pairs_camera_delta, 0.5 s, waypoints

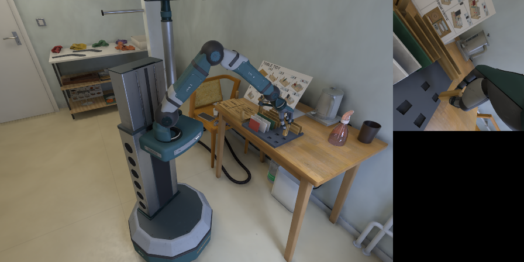R 484 -25 1155, 17 93 32, 86 -30 42, 5, tips 15 32 124, 16 59 125, 7 44 64. Base. Camera 1475, -2 -83 -56

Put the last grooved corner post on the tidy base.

position x=-1 y=-52 z=-34 rotation rx=-0.1 ry=+0.1 rz=+0.1 grip=-5 thumb thumb_x=+1 thumb_y=+11 thumb_z=-3 index index_x=+2 index_y=-10 index_z=-4 middle middle_x=+0 middle_y=+1 middle_z=-1 | base forward=+0 left=+0 turn_left=+0.0
